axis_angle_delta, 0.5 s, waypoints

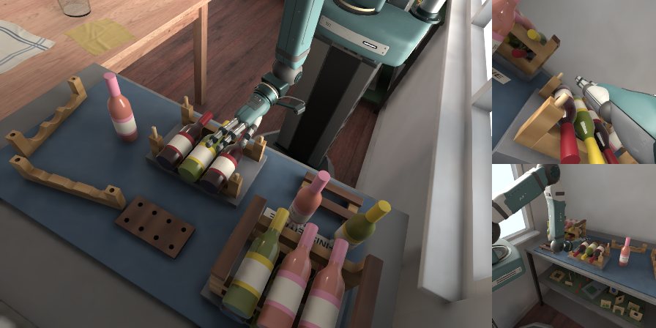R 561 -17 877, 47 -3 -88, 88 -6 47, 30, tips 56 104 74, 27 144 97, 4 153 102. Base. Camera 947 225 1427, -53 -27 -81, -61 78 13

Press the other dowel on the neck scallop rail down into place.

position: 2.3 -12.4 1.1; rotation: -0.03 -0.01 -1.00 12.9; gripper: 3.0; thumb: 0.0 0.0 0.0; index: 0.0 0.0 0.0
base: 0.0 0.0 0.0
